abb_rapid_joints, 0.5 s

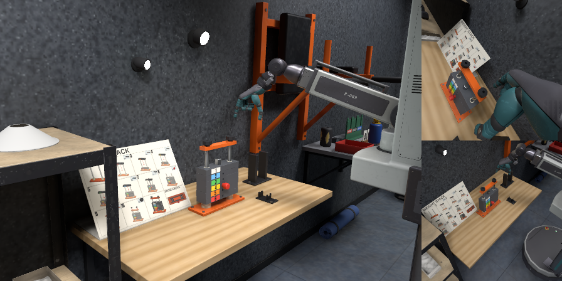R joints -32 109 16 2 -72 -2, 529 327 380, -1 1 -100, 83 56 0, 57, tips 15 -5 122, 15 99 120, 6 36 87, -9 32 78, -18 32 70. Torso joints 700. Base. Camera -502 1324 586, 77 -60 -21, -61 -79 2
MoveAbsJ [-32.0,108.9,16.1,1.9,-72.0,-1.8], vmax, fine, tool0;
g_MoveTo 57.5;
Set_thumb [14.6,-5.0,121.7];
Set_index [15.2,98.8,119.9];
Set_middle [6.0,36.2,86.8];
Set_ring [-9.0,31.8,78.4];
Set_little [-17.9,32.1,69.7];
Set_torso [699.7];
Set_base [0.0,0.0,0.0];

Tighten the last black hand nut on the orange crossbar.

Stop;
